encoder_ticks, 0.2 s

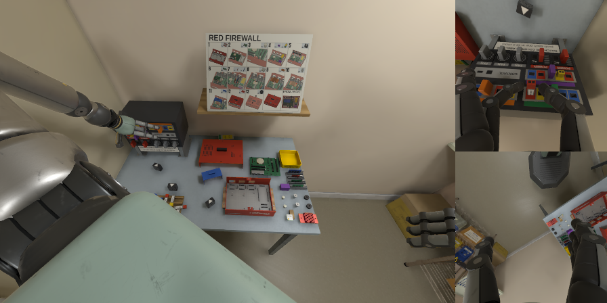R joints 152 53 -126 131 -81 37 70, 384 -270 1329, 0 0 -100, 0 100 0, 126, tips 0 -75 145, 23 74 147, 0 74 147, -23 74 147. L joints 1 122 -63 105 1 -1 41, 361 720 1113, 47 25 -85, -49 87 -1, 24, tips 0 22 145, 23 -93 137, 0 -20 147, -23 -96 135. Torso joints 933. Base. Camera 117 45 1656, 53 36 -76, 56 -83 0
3778,2650,616,3542,1128,2466,2842,126,0,-75,145,23,74,147,0,74,147,-23,74,147,2056,3437,1331,3240,2062,2037,2509,24,0,22,145,23,-93,137,0,-20,147,-23,-96,135,933,0,0,2048

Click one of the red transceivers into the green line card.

3779,2650,616,3542,1128,2466,2843,126,0,-75,145,23,74,147,0,74,147,-23,74,147,2059,3439,1323,3246,2071,2034,2504,25,0,22,145,23,-102,129,0,-20,147,-23,-101,131,933,0,0,2048
